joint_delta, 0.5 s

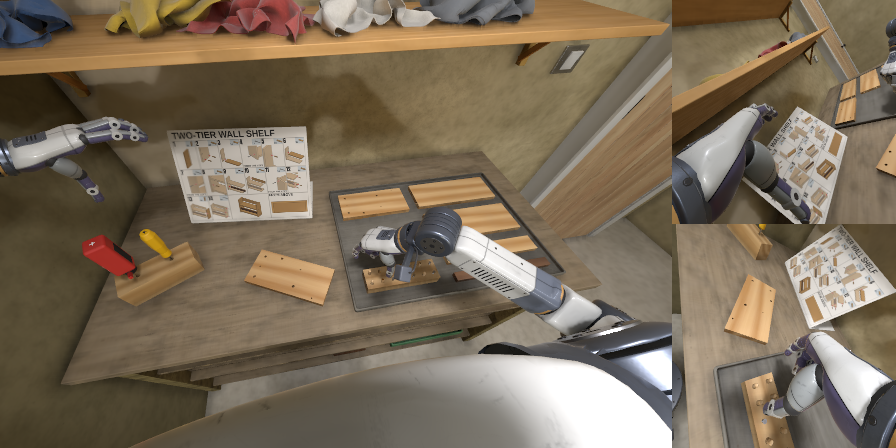R joints 4 50 -23 132 47 -69 5, 394 -181 108, -3 1 -100, 75 67 -2, 56, tips 15 -2 124, 15 95 125, 6 44 74, -10 40 66, -21 39 60. L joints 61 65 -49 83 133 -59 -61, 601 304 347, 25 -47 -84, -40 74 -54, 96, tips 15 31 112, 21 -124 112, 4 -124 113, -13 -125 109, -29 -121 88. Torso joints 799. Base. Head -14 52. Camera 123 -18 663, 60 -15 -79, -24 -97 0

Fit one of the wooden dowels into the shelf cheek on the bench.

R409495484486409588492468t501522482i501475483m500500501r500500500l499500501 Lt500500500m500499499l500500500 B500500500 E500500
